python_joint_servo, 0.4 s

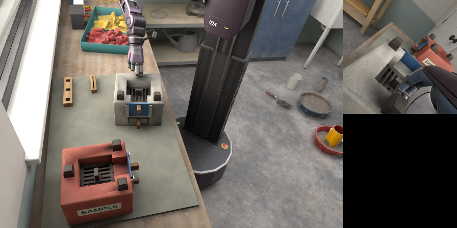R joints 99 71 -121 124 -119 36 -150, 428 -199 157, 0 0 -100, 80 60 0, 22, tips 14 21 104, 20 55 106, 6 55 105, -8 36 47, -18 35 42. Torso joints 735. Base. Camera 1166 312 815, -65 -30 -70, -50 86 11
arm.servo_j([1.729, 1.241, -2.117, 2.173, -2.085, 0.620, -2.620])
arm.gripper.move(0.022)
arm.move_thumb(0.014, 0.021, 0.104)
arm.move_index(0.020, 0.055, 0.106)
arm.move_middle(0.006, 0.055, 0.105)
arm.move_ring(-0.008, 0.036, 0.047)
arm.move_little(-0.018, 0.035, 0.042)
torso.move(0.735)
base.move(0.000, 0.000, 0.000)

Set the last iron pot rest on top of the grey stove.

arm.servo_j([1.760, 1.254, -2.107, 2.193, -2.044, 0.652, -2.640])
arm.gripper.move(0.032)
arm.move_thumb(0.013, 0.017, 0.105)
arm.move_index(0.021, 0.060, 0.106)
arm.move_middle(0.006, 0.060, 0.105)
arm.move_ring(-0.008, 0.035, 0.047)
